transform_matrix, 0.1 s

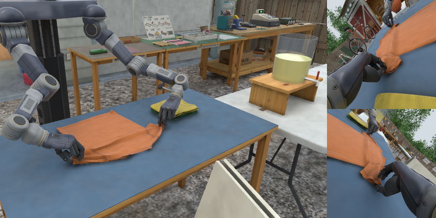R 606 -222 27, 13 28 -95, 40 86 30, 22, tips 15 29 125, 23 65 125, 6 66 125, -10 40 66, -21 39 60. L 608 242 21, 11 -29 -95, -36 88 -31, 0, tips 19 -53 119, 28 -59 126, 5 -42 118, -10 -43 56, -22 -41 51. Base. Camera 1480 -600 639, -66 63 -41, 68 73 3
right matrix: -0.906 0.403 0.128 0.606 0.423 0.863 0.276 -0.222 0.001 0.304 -0.953 0.027; gripper: 0.022; thumb: 0.015 0.029 0.125; index: 0.023 0.065 0.125; middle: 0.006 0.066 0.125; ring: -0.010 0.040 0.066; little: -0.021 0.039 0.060
left matrix: -0.927 -0.358 0.114 0.608 -0.376 0.880 -0.289 0.242 0.003 -0.310 -0.951 0.021; gripper: 0.000; thumb: 0.019 -0.053 0.119; index: 0.028 -0.059 0.126; middle: 0.005 -0.042 0.118; ring: -0.010 -0.043 0.056; little: -0.022 -0.041 0.051
base: 0.000 0.000 0.000

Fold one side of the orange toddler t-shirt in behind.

right matrix: -0.906 0.407 0.116 0.599 0.423 0.870 0.252 -0.230 0.001 0.277 -0.961 0.048; gripper: 0.026; thumb: 0.015 0.026 0.125; index: 0.023 0.067 0.125; middle: 0.006 0.067 0.125; ring: -0.010 0.040 0.065
left matrix: -0.926 -0.359 0.114 0.608 -0.376 0.880 -0.289 0.242 0.003 -0.311 -0.950 0.021; thumb: 0.021 -0.078 0.102; index: 0.019 -0.036 0.115; middle: 0.005 -0.039 0.115; little: -0.021 -0.041 0.052
